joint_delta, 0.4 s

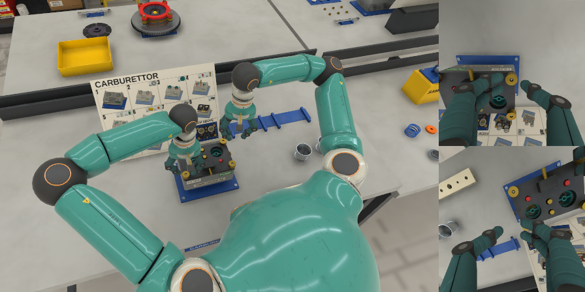R joints 109 68 -55 123 -70 102 -147, 383 -147 202, 0 0 -100, 63 78 0, 28, tips 0 -23 145, 12 22 146, -12 22 146. L joints 126 52 -82 116 -72 84 158, 391 41 152, 0 2 -100, 38 92 1, 28, tips 0 23 145, 12 -22 146, -12 -22 146. Torso joints 414. Base. Camera -35 287 932, 45 -40 -80, -60 -80 6

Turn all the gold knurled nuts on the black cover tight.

R490479490471470504461501t500500500i500500500m500500500 L499500500498500500497501t500500500i500500500m500500500 B500500500
